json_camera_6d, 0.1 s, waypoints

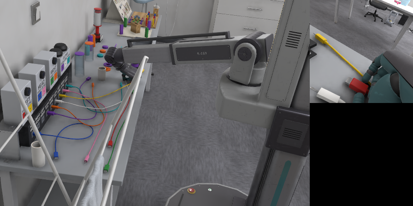R -134 -124 2024, -12 65 75, 99 4 12, 7, tips 17 29 104, 18 66 105, 7 36 87, -8 31 78, -18 32 70. Base. Camera 874, 10 -87 -48
{"arm": {"position": [-0.134, -0.124, 2.024], "rotation": [-0.049, -0.761, 0.647, 0.992, 0.040, 0.121], "gripper": 0.007, "thumb": [0.017, 0.029, 0.104], "index": [0.018, 0.066, 0.105], "middle": [0.007, 0.036, 0.087], "ring": [-0.008, 0.031, 0.078], "little": [-0.018, 0.032, 0.070]}, "base": [0.000, 0.000, 0.000]}

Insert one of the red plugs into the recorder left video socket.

{"arm": {"position": [-0.135, -0.123, 2.026], "rotation": [-0.037, -0.812, 0.583, 0.992, 0.042, 0.122], "gripper": 0.007, "thumb": [0.017, 0.029, 0.103], "index": [0.017, 0.066, 0.106], "middle": [0.007, 0.036, 0.087], "ring": [-0.008, 0.031, 0.078], "little": [-0.018, 0.032, 0.069]}, "base": [0.000, 0.000, 0.000]}
